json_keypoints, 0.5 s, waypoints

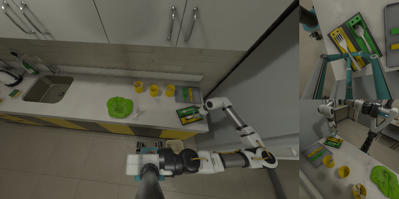R 385 -439 83, 3 8 -100, 68 -73 -4, 5, tips 0 -7 199, 12 7 199, -5 3 199. Base. Camera 60 -12 1005, 48 0 -87, 0 -100 -1
{"arm": {"points": [381.2, -449.1, 202.3, 376.2, -430.3, 83.3, 393.1, -448.5, 82.3], "thumb": [0.0, -7.1, 198.6], "index": [11.7, 6.6, 199.2], "middle": [-5.4, 2.5, 198.8]}, "base": [0.0, 0.0, 0.000]}

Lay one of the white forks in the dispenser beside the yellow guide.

{"arm": {"points": [385.8, -460.4, 188.9, 376.8, -438.3, 70.9, 390.9, -452.4, 68.9], "thumb": [0.0, -4.8, 197.7], "index": [3.4, 2.3, 196.3], "middle": [0.5, 2.2, 196.8]}, "base": [0.1, 0.2, 0.000]}
